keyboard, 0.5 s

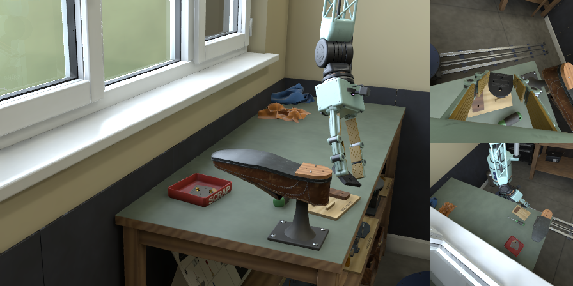R 377 529 1437, 9 83 -55, -71 -33 -62, 74. Base. Camera 1429, 1 31 95, 100 -2 0

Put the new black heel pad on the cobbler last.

> a7 r33 s17 i10 q29 j16 x10
